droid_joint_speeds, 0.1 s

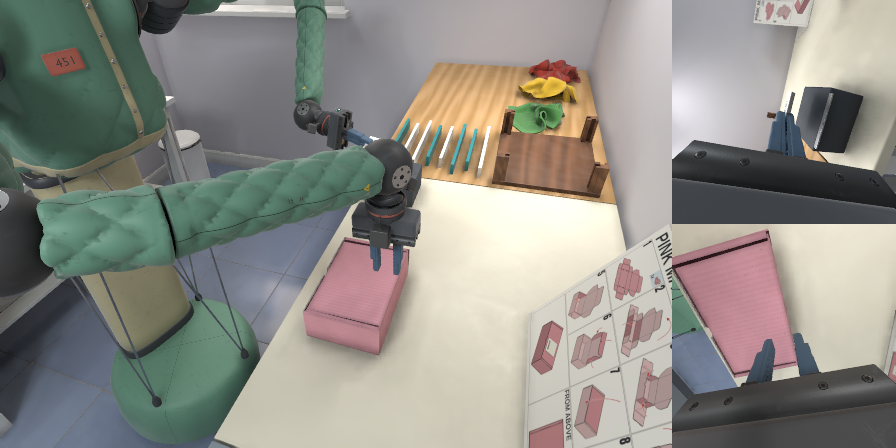R joints 79 16 -93 85 78 -82 -36, 811 103 145, 3 1 -100, 96 27 3, 28. L joints 36 93 -91 134 -58 -59 42, 514 491 152, 98 1 -17, -17 -5 -98, 0. Torso joints 783. Base. Camera 1113 -410 699, -50 62 -61, 80 59 -6

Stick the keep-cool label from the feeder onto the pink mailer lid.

[0.00, 0.01, 0.00, 0.01, 0.00, 0.00, 0.00, 0.75, 0.03, -0.18, 0.07, 0.06, 0.22, -0.07, -0.28, 1.00, 0.001, 0.000, 0.000, 0.00]
